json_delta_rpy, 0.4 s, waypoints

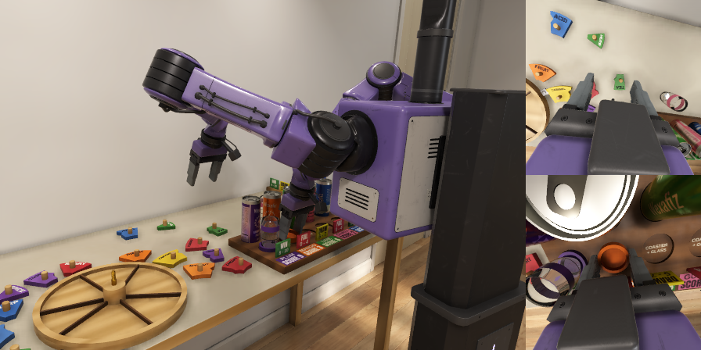R 358 106 45, 23 6 -97, 26 -97 0, 54. L 547 301 176, 36 9 -93, 26 -97 0, 68. Base. Camera -474 677 466, 84 -48 -25, -49 -87 4

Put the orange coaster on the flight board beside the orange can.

{"right": {"position": {"x": -2.8, "y": -0.8, "z": -6.5}, "rotation": {"roll": -0.9, "pitch": 4.3, "yaw": 0.0}, "grip": 0.51}, "left": {"position": {"x": -0.3, "y": 0.7, "z": -0.8}, "rotation": {"roll": -0.2, "pitch": -0.2, "yaw": 0.0}}}
